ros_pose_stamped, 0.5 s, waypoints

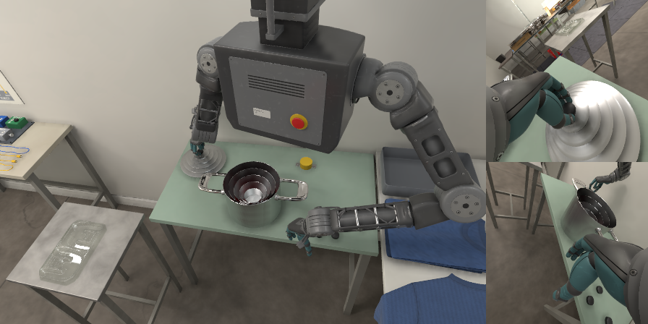R -141 -94 151, -7 -15 -99, 46 87 -17, 79, tips 15 0 124, 21 93 125, 4 94 126, -12 94 122. L 184 573 82, 0 0 -100, 100 -1 0, 23, tips 14 -28 124, 24 -65 125, 5 -66 125, -10 -43 56. Base. Camera -692 -292 1171, 58 40 -71, 47 -87 -11
right_pose: {position: {x: -0.1413, y: -0.0943, z: 0.1508}, orientation: {x: -0.240, y: -0.967, z: 0.082, w: 0.017}}
right_gripper: {position: 0.0789}
right_thumb: {thumb_x: 0.0150, thumb_y: -0.0002, thumb_z: 0.1243}
right_index: {index_x: 0.0206, index_y: 0.0933, index_z: 0.1255}
right_middle: {middle_x: 0.0044, middle_y: 0.0940, middle_z: 0.1256}
right_ring: {ring_x: -0.0125, ring_y: 0.0943, ring_z: 0.1220}
left_pose: {position: {x: 0.1843, y: 0.5726, z: 0.0818}, orientation: {x: 0.709, y: 0.705, z: 0.003, w: 0.000}}
left_gripper: {position: 0.0231}
left_thumb: {thumb_x: 0.0141, thumb_y: -0.0278, thumb_z: 0.1238}
left_index: {index_x: 0.0235, index_y: -0.0653, index_z: 0.1248}
left_middle: {middle_x: 0.0054, middle_y: -0.0665, middle_z: 0.1247}
left_ring: {ring_x: -0.0100, ring_y: -0.0429, ring_z: 0.0558}
base: {forward: 0.0000, left: 0.0000, turn_left: 0.000}

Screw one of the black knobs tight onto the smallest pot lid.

right_pose: {position: {x: -0.1413, y: -0.0949, z: 0.1511}, orientation: {x: -0.240, y: -0.967, z: 0.083, w: 0.017}}
right_gripper: {position: 0.0786}
right_index: {index_x: 0.0206, index_y: 0.0931, index_z: 0.1254}
right_middle: {middle_x: 0.0043, middle_y: 0.0942, middle_z: 0.1256}
right_ring: {ring_x: -0.0124, ring_y: 0.0945, ring_z: 0.1220}
left_pose: {position: {x: 0.1834, y: 0.5707, z: 0.0780}, orientation: {x: 0.921, y: 0.388, z: -0.001, w: 0.002}}
left_gripper: {position: 0.0083}
left_thumb: {thumb_x: 0.0181, thumb_y: -0.0528, thumb_z: 0.1148}
left_index: {index_x: 0.0215, index_y: -0.0513, index_z: 0.1208}
left_middle: {middle_x: 0.0054, middle_y: -0.0535, middle_z: 0.1197}
left_ring: {ring_x: -0.0099, ring_y: -0.0421, ring_z: 0.0563}
